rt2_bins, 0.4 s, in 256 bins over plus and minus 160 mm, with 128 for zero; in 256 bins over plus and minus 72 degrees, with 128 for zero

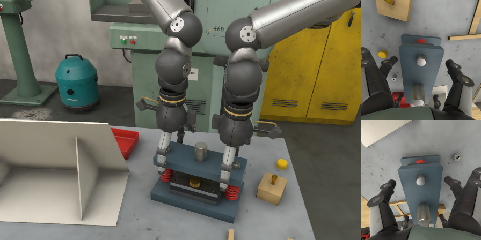R 596 -47 121, -1 -1 -100, -100 1 1, 107, tips 0 -65 145, 23 102 130, 0 59 147, -23 102 130. L 596 104 120, 0 0 -100, 100 0 0, 106, tips 0 65 145, 23 -101 130, 0 -59 147, -23 -102 129. Base. Camera 1183 178 610, -80 -28 -53, -34 94 2

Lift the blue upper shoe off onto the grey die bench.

0 128 128 127 128 128 128 48 128 129 129 128 128 128 128 128 128 128 128 128 128 128 128 128 128 128 47 128 127 129 128 128 127 128 127 128 128 128 127 128 128 128
